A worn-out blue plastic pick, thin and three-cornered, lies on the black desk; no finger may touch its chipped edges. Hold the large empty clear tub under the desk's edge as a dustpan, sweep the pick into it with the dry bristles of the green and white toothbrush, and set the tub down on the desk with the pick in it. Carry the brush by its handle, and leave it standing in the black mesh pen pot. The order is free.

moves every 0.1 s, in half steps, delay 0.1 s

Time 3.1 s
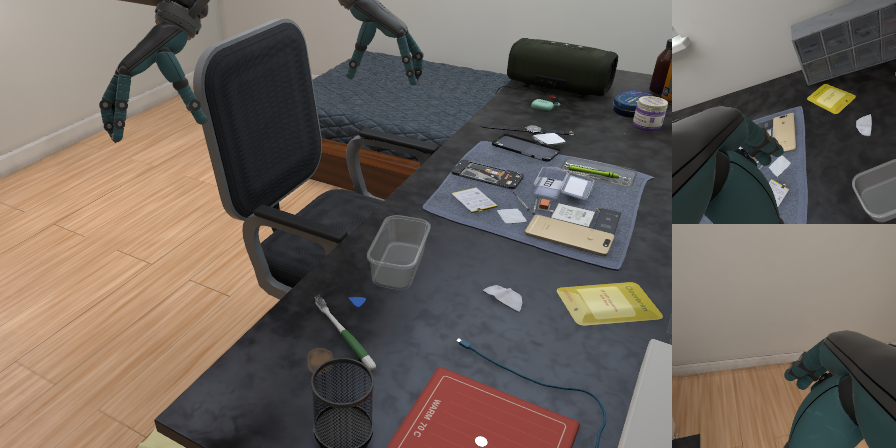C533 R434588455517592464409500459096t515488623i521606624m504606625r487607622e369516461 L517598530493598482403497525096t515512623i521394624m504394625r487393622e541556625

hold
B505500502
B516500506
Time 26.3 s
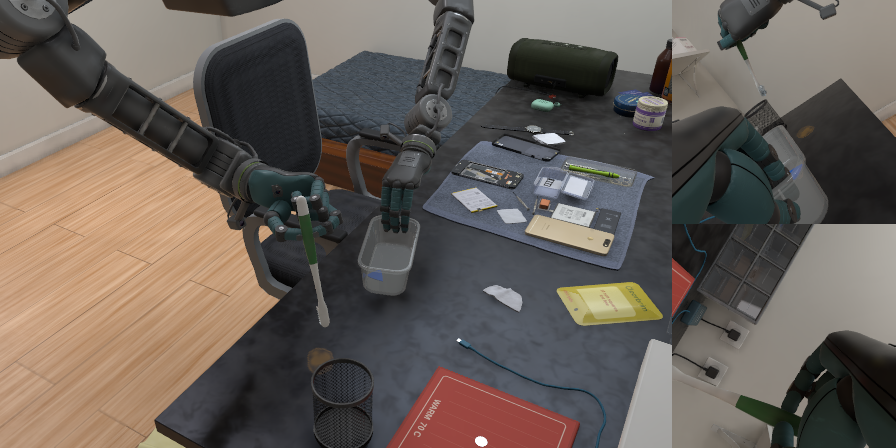C533 R487614417513506401599491512003t518534606i519558608m506545563r489543557e401543439 L525654488484592464537539584000t515461624i520446625m504449625r488449622e559569597

R533496424508518503500t500506496i501492496 L570522461500508500500e477502450
R528500431507516504500t501508495i502491495e484542515 L539536477
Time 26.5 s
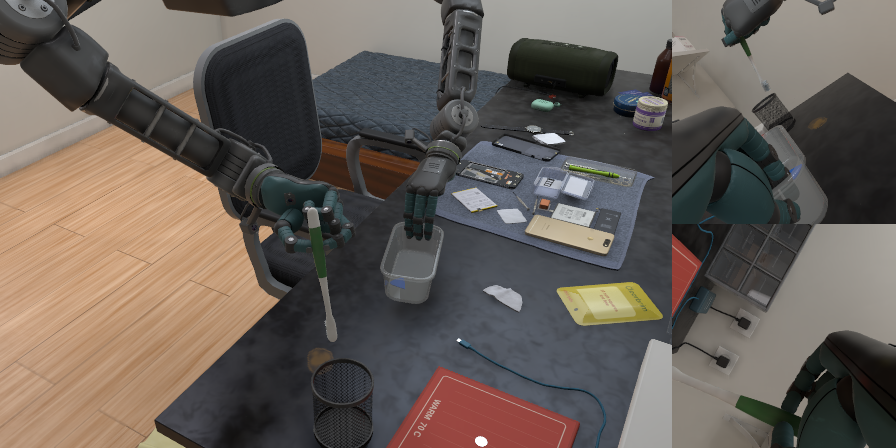C533 R490614411508508401599492507003t518534606i518557608m506545563r489543556e401544439 L531655484483592464539539583000t515461624i520446625m504449625r488449622e558568594

R524502441507512504500 L513544493
R518502458506510503500 L500538503
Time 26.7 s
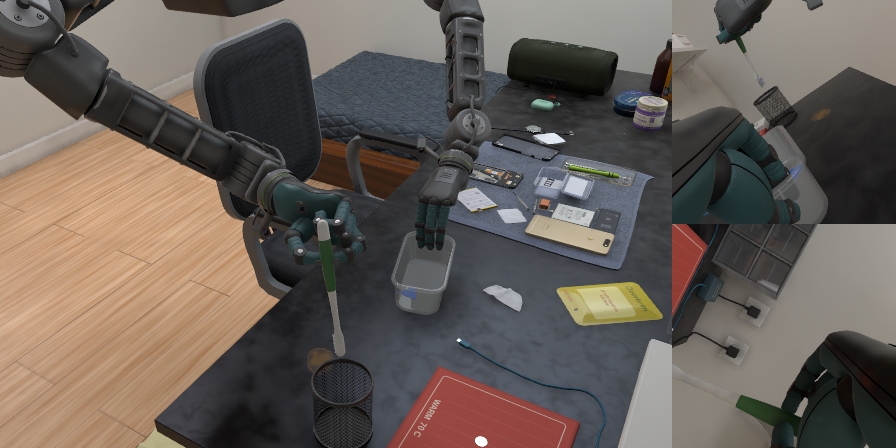C533 R492614404502510401600494501003t518534606i519557608m506545563r489543556e400548441 L535659482483592465540539583000t515461624i520446625m504449625r488449622e555570590

R515500469503506503500 L500524503499500499500
Rt500505496i500494497 L501510499
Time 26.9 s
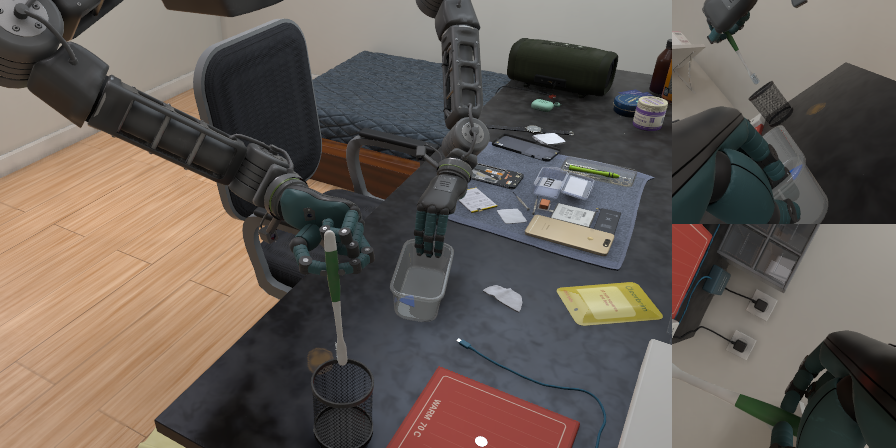C533 R494614400498512401600495497003t518534606i519557608m506545563r489543556e398553443 L535663483483592464540539583000t515461624i520446625m504449625r488449622e553574589

R503500494500500500500t500503498i500496499
R500500500
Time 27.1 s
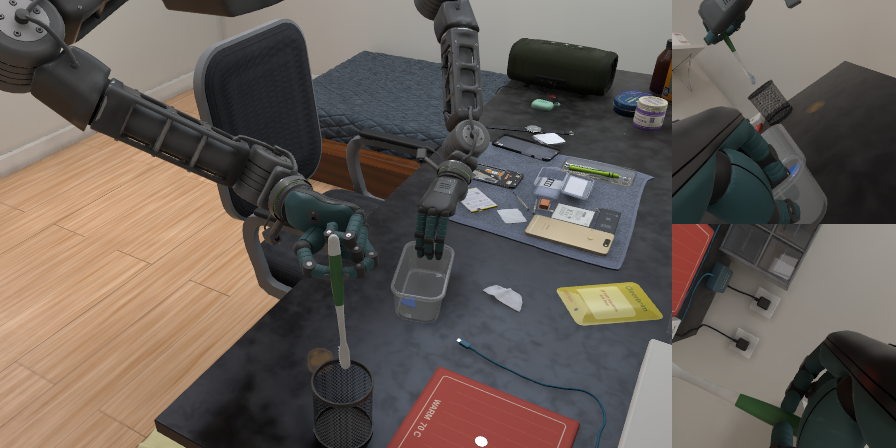C533 R495614399498512401600495497003t518534606i519557608m506545563r489543556e398554443 L535663482483592464540540583000t515461624i520446625m504449625r488449622e552575589

hold
Ri500496498r500500501
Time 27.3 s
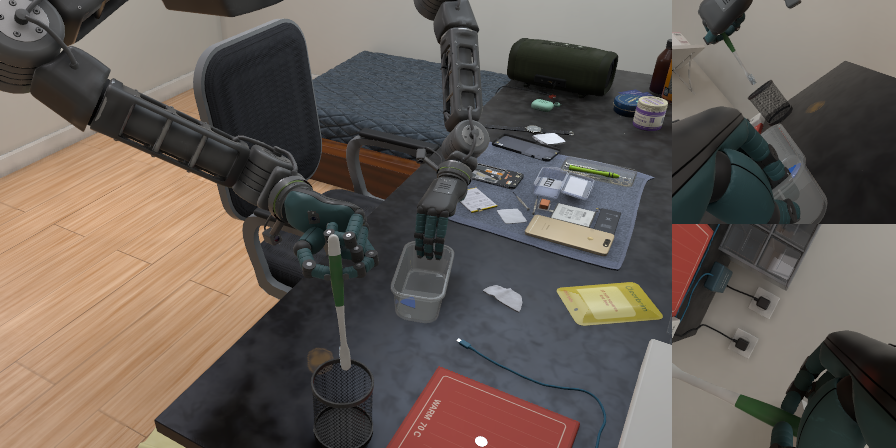C533 R495614399498512401600495497003t518534606i519558609m506545563r489543556e398554443 L535663482483592464540539583000t515461624i520446625m504449625r488449622e552575589

hold
hold
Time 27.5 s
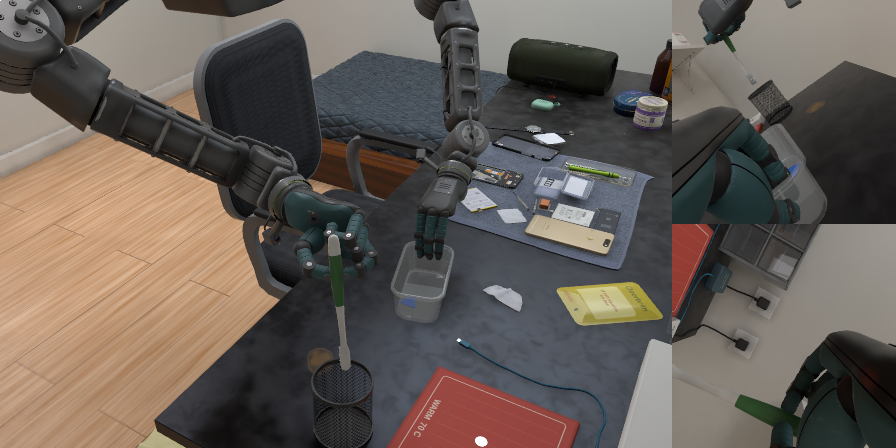C533 R495614399498512401600495497003t518534606i518558609m506545563r489543556e398554443 L535663482483592464540539583000t515461624i520446625m504449625r488449622e552575589

R497500500
hold
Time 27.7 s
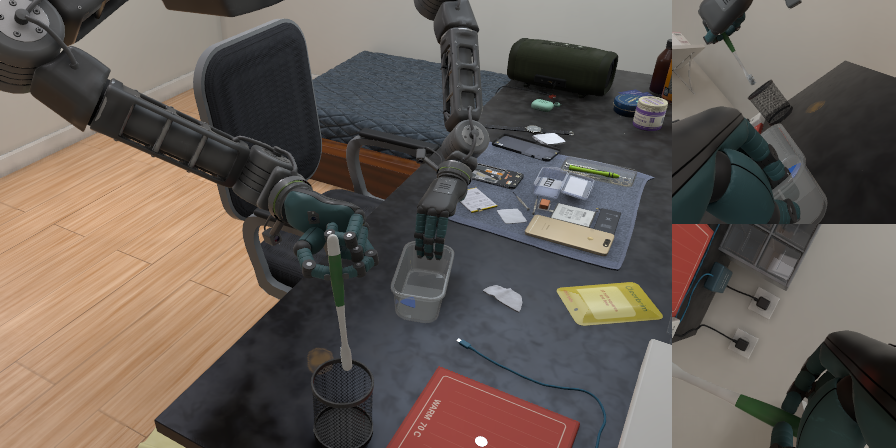C533 R495614399498512401600495497003t518534606i518558608m506545563r489543557e398554443 L535663482483592464540539583000t515461624i520446625m504449625r488449622e552575589

hold
hold
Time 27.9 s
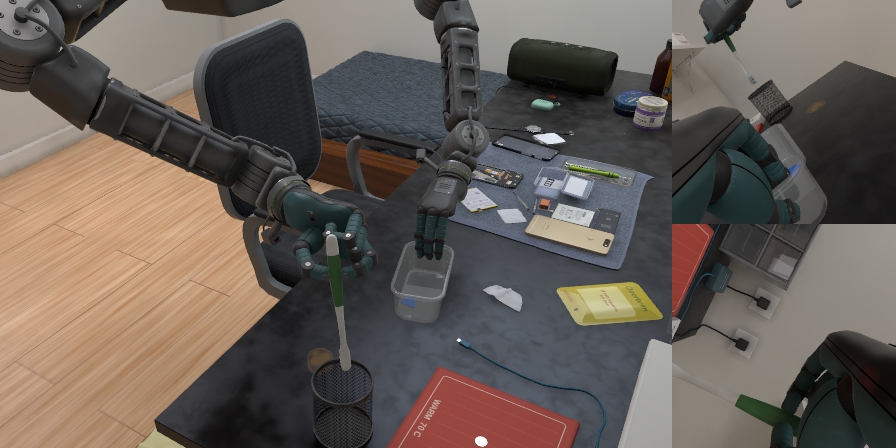C533 R494614399498512401600495497003t518534606i518558608m506545563r489543557e398553443 L535663482483592464540539583000t515461624i520446625m504449625r488449622e552575589

R499514501497502500500 Lt499493497i500504498m500502499r500501499
R497532503493502498500 Lt500501500i500501500m500501500r500501500
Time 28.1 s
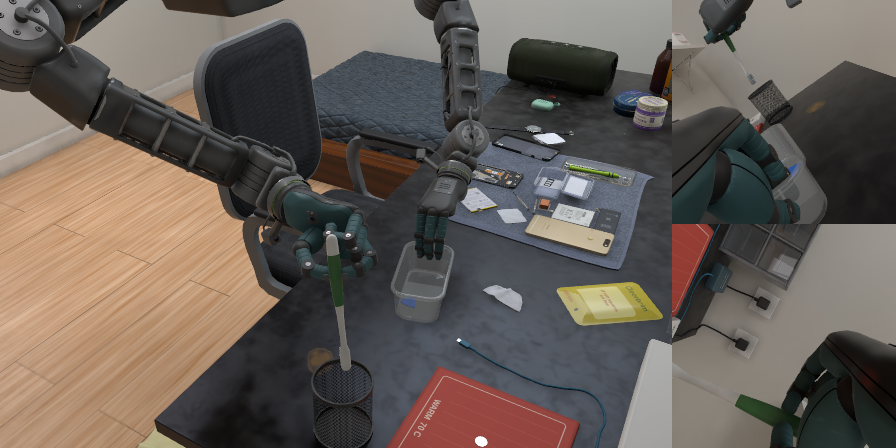C533 R494615399498511401600495497003t518534606i518558608m506545563r489543557e398555443 L535663482483592464540539583000t515461624i520446625m504449625r488449622e552575589

R496556507489500500500m500500501 Lt500502500i500498500m500498500r500498500
R494570508484500498500 Lt500504500i500496500m500495500r500495500
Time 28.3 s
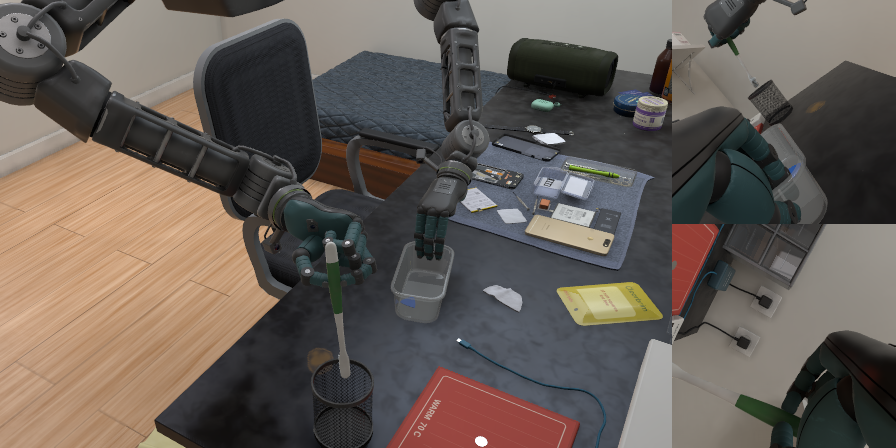C533 R494620399497508400600494497003t518534606i518558608m506545563r489543557e397563447 L535663482483592464540539583001t515463624i520446625m504448626r488449622e552575589

R494580508483500497500 Lt500510500i500489500m500487500r499484500
R496580510483500497500t499503498 Lt500520500i500479500m500483500r500481500
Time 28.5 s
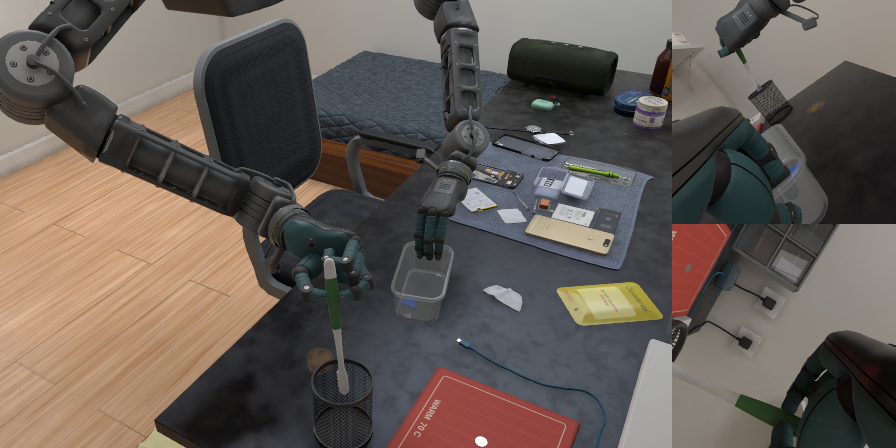C533 R493628400497502400600493497003t518534606i518558608m506545564r489543557e397573452 L535663482483592464540539583008t515466624i520442625m504444625r488444622e552575589

R497570508484500498500 Lt500514500i500484500m500485500r501487500
R497556506489500500500 L500500500t500508500i501491500m500489500r501490500
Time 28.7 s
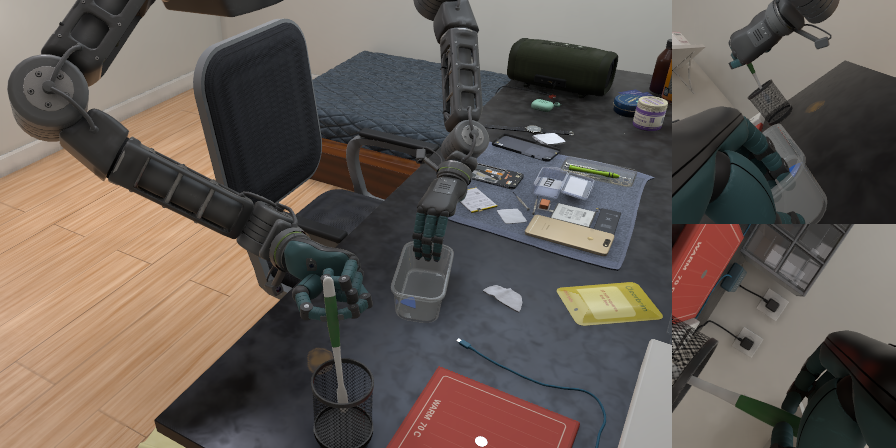C533 R493635402497496400600492498003t518534606i518558609m506545564r489543557e399581456 L535663482483592464540539583034t515479624i520428625m504432625r488431622e552575589

R497540503493500498500 Lr500495500
R499530501494500500500
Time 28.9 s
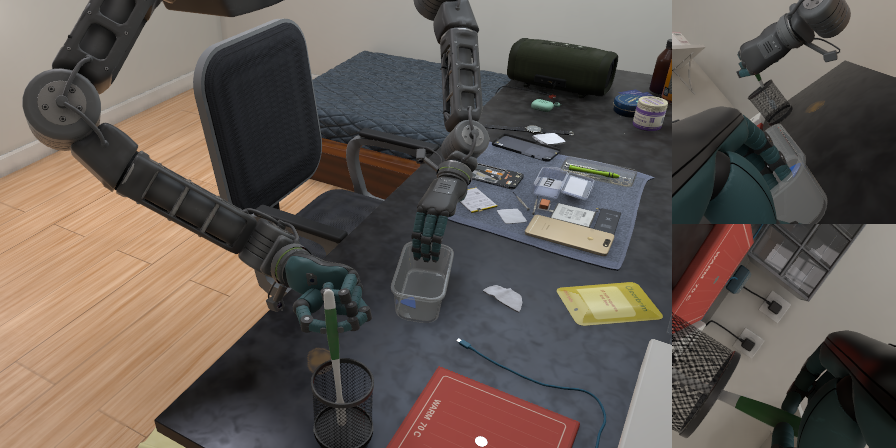C533 R493639402497493400600492498003t517534606i518558609m506545564r489543557e400583458 L535663483483592464540539583038t515480624i521426625m503428625r488428622e552575589

R500524500494500500500 Li500501500
R500520500
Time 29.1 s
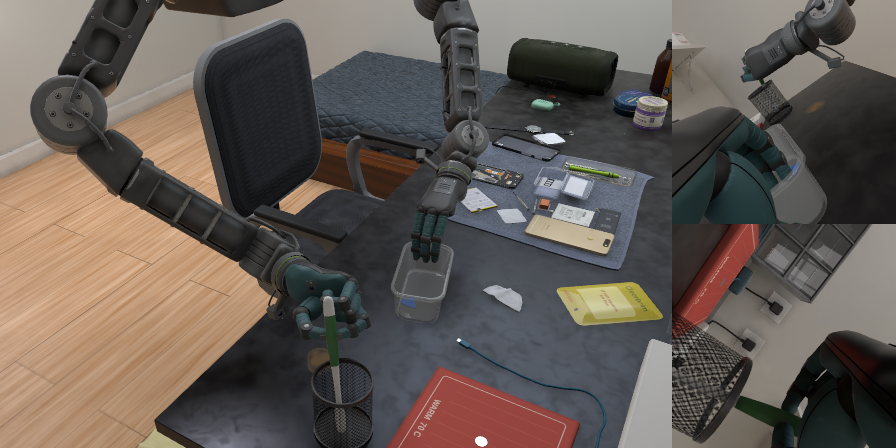C533 R493642402497491400600492498003t517534606i518558609m506545564r489543557e402587460 L535663482483592464540540583039t515480624i521427625m503427626r488426622e552575589

R500510500499500499500
hold
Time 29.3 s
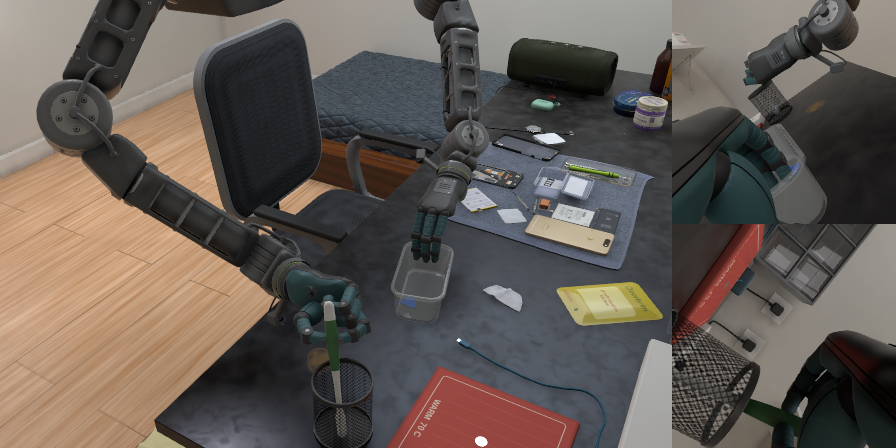C533 R493643402497490401600491498003t517534606i518558609m506545564r489543557e403587460 L535663483483592464540539583038t515480624i521427625m503427626r488426622e552575589

R500500500
hold
Rt500502498
Rt500501499i500499499 L500492500
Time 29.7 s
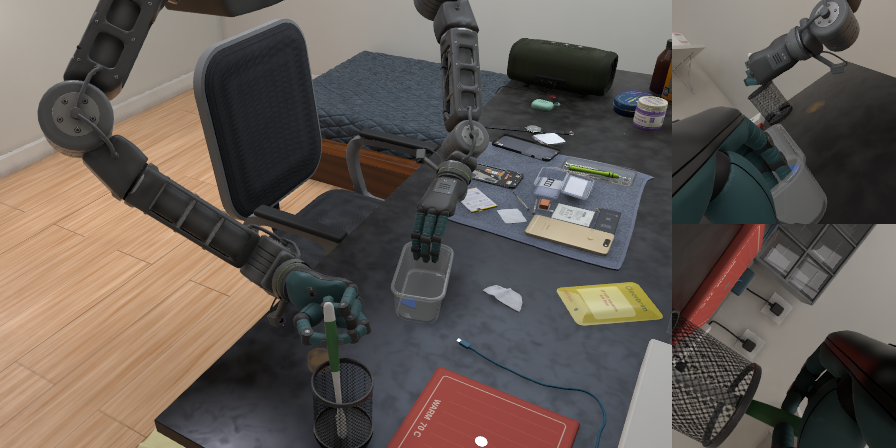C533 R493643402497490401600491498003t517534606i518558609m506545564r489543557e403588461 L535663482483592464540540583038t515480624i521427625m503427626r488426622e552575589

Rt500499500i500501500 L500484500
Rt500496500i500503500 L501474499
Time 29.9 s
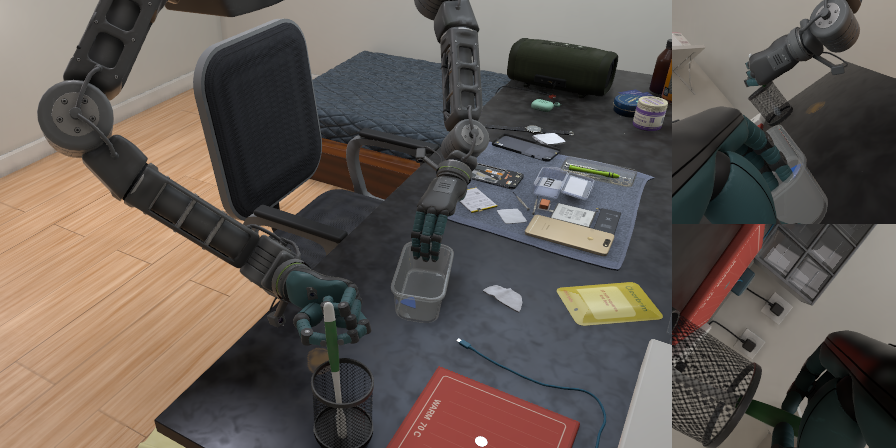C533 R493643402497490401600491498003t517533606i518559609m506545564r489543557e403588461 L535662482483592464540540583038t515480624i521427625m503427626r488426622e553574590

Rt500494500i500505500 L500468500
Rt499484500i498517499m500499505r500498504 L500462500
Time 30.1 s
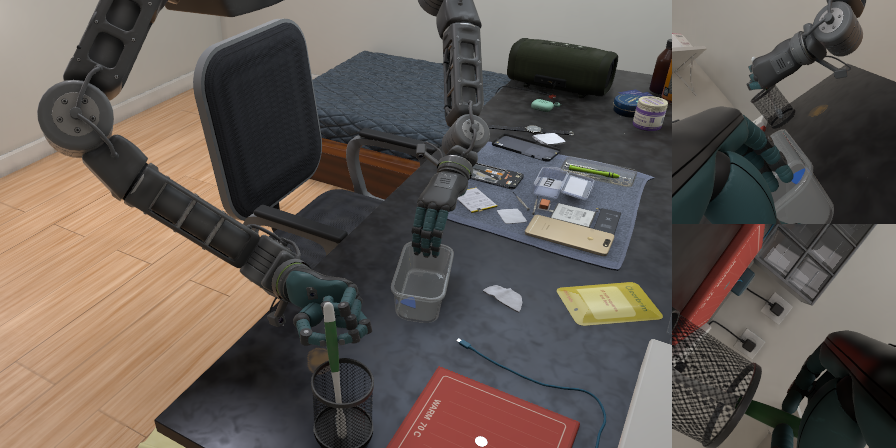C533 R493643402497490401600491498006t517531606i518560609m506545564r489543557e403588461 L535660482483592464540540583038t515480624i521427625m503427626r488426622e554573590

Rt499489500i498514499m500500506r500499505 L500460503
Rt499493500m500500506r500499505 L498460507
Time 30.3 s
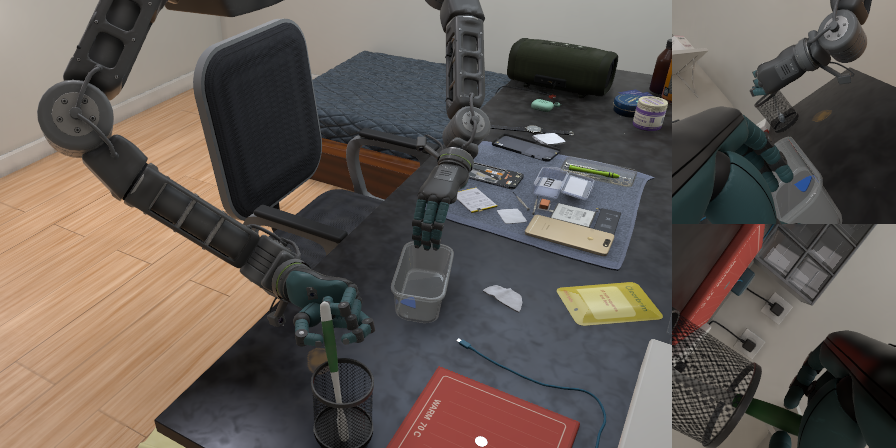C533 R493643402497490401600491498023t517520607i517572608m506544568r489541560e403588461 L535655482483592464540540583038t515480624i521427625m503427626r488426622e557568591

R500500503m500500506r500499505 L497462517
R500500517r501499504 L491462528
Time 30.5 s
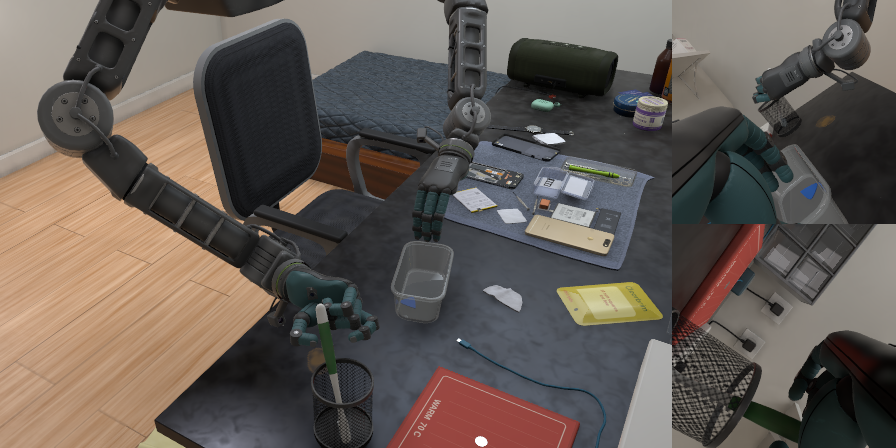C533 R493643402497490401600491498025t516519607i516574608m506544571r490541562e403588461 L534651484484592464540539583038t515480624i521427625m503427626r488426622e560565593

R501498533m500499503r501499503 L489462535
R500494547r500500502 L488464539
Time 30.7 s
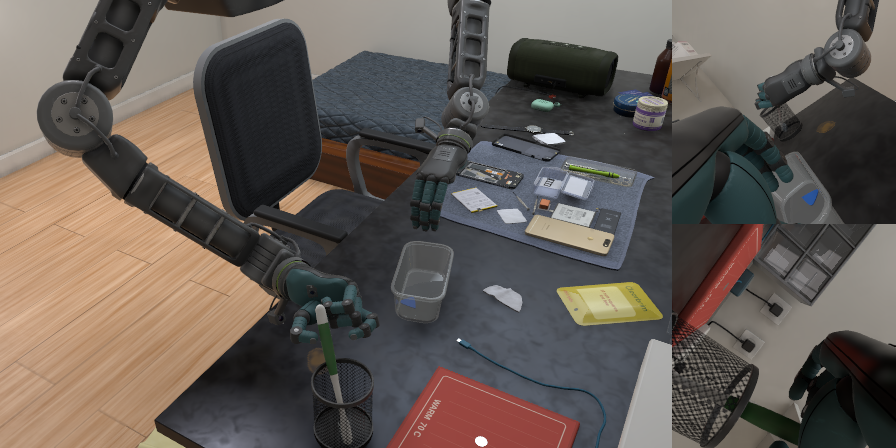C533 R493643405498490401600491498025t516519607i516575608m506544573r490540565e402588461 L533647487484592464540539583038t515480624i521427625m503427626r488426622e562562597

R502490554m500500501r500500501 L486466538
R502482559 L488470534
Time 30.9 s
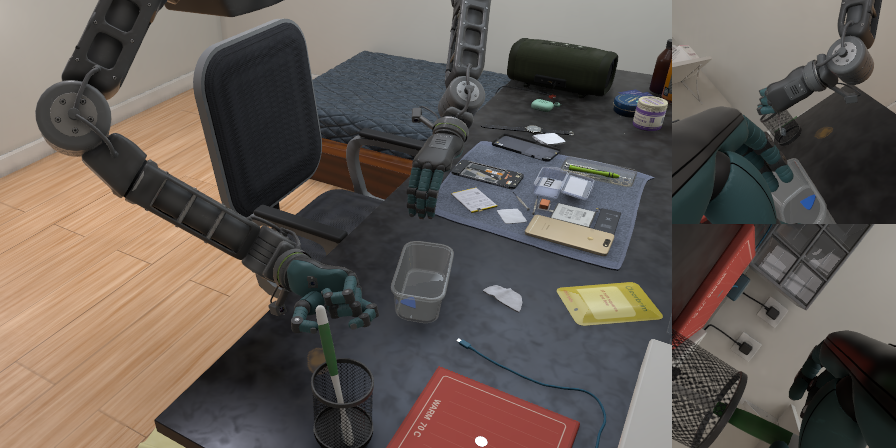C533 R493642409497490401600491498025t516519607i516575608m506543574r490540566e402588462 L532644491484592464540539583038t515480624i521427625m503427626r488426622e564560599

R501474562 L491474528
R501462565 L494480522
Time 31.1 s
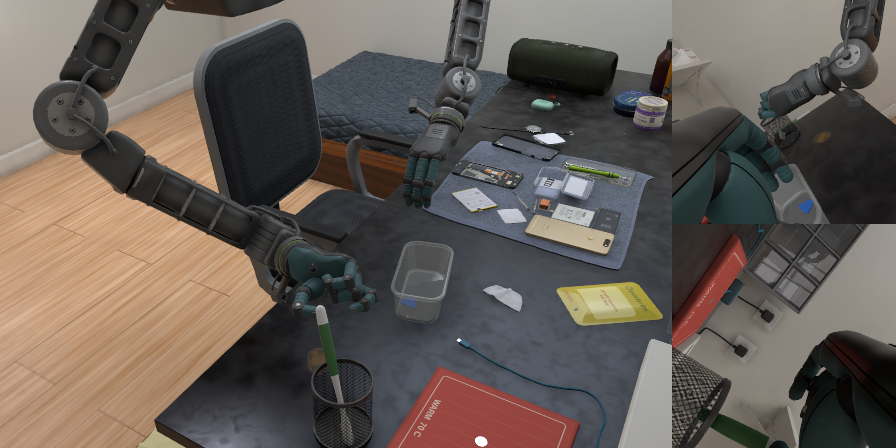C533 R493639417497490400600491498025t516519607i516575608m506544574r490540566e399588463 L531640495484592464540539583038t515480624i521427625m503427626r488426622e566557604

R501456562e484486498 L495486515
R502460551e489488497
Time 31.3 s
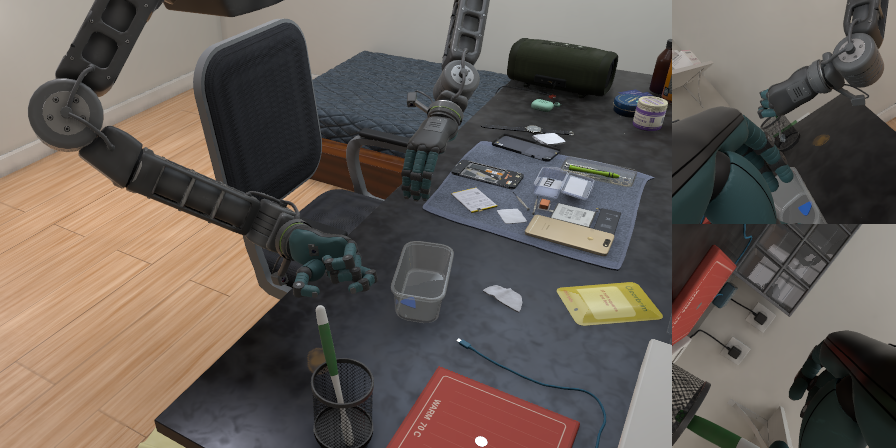C533 R493636422497491400600491498025t516519607i516575608m506544574r490540566e398588464 L530639496484592464540539583038t515480624i521427625m503427626r488426622e567556605

R501470535
R501484518
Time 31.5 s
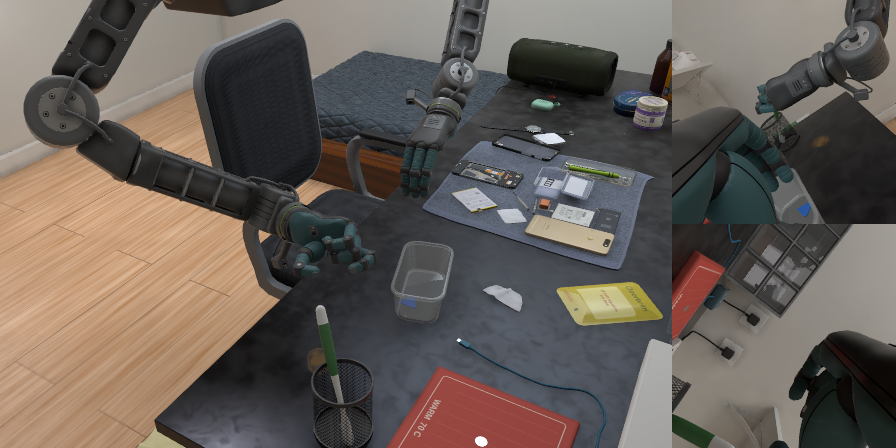C533 R493632428497490400600491498025t516519607i516575608m506544574r490540566e396586463 L530639497484592464540539583038t515480624i521427625m503427626r488426622e567555606

hold
hold
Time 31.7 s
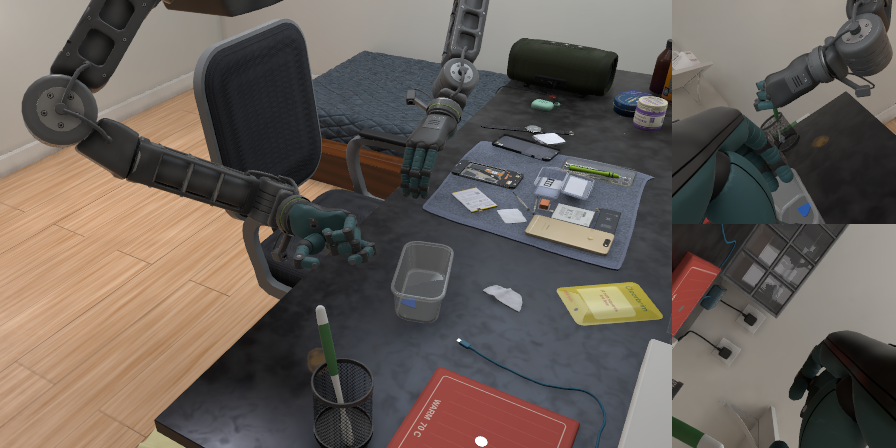C533 R493631429497490401600491498025t516519607i516575608m506544574r490540566e396586464 L530639497483592464540539583038t515480624i521427625m503427626r488426622e567555606

hold
R500500500
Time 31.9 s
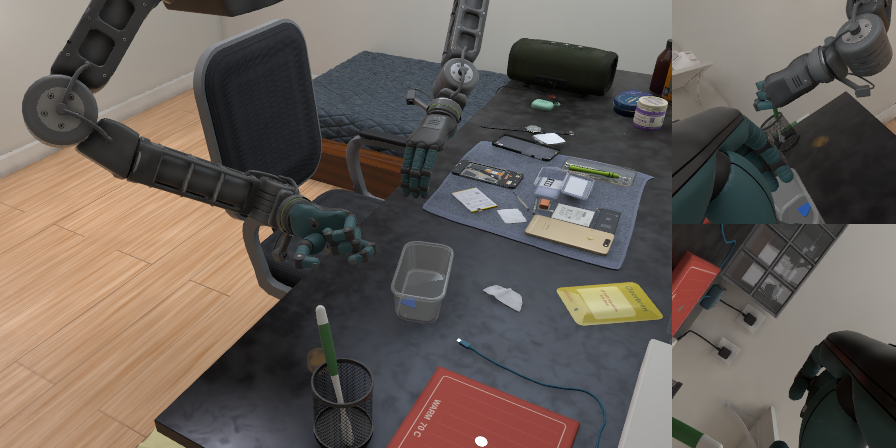C533 R493631429497490401600491498025t516519607i516575608m506544574r490540566e396586464 L530639497483592464540539583038t515480624i521427625m503427626r488426622e567555606

hold
hold
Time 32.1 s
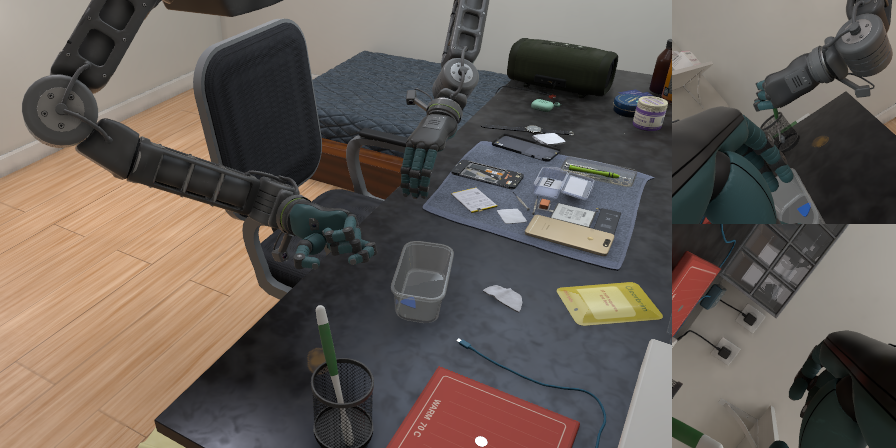C533 R493631429497490401600491498025t516519607i516575608m506544574r490540566e396586464 L530639497483592464540539583038t515480624i521427625m503427626r488426622e567555606

hold
hold
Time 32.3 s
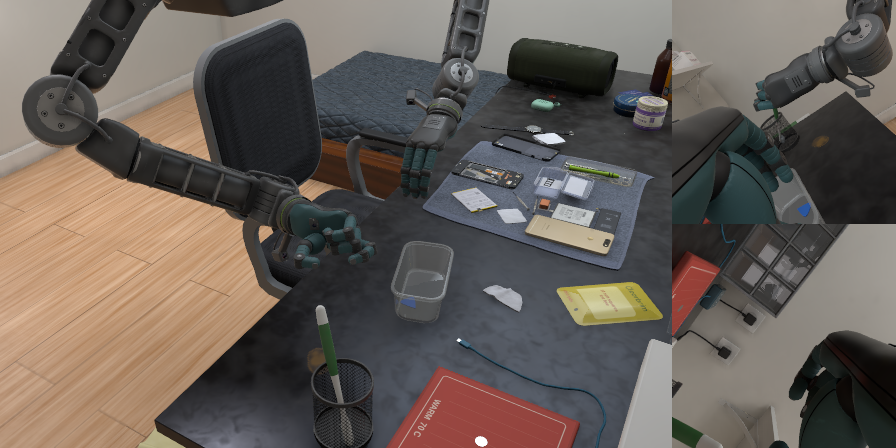C533 R493631429497490401600491498025t516519607i516575608m506544574r490540566e396586464 L530639497483592464540539583038t515480624i521427625m503427626r488426622e567555606

hold
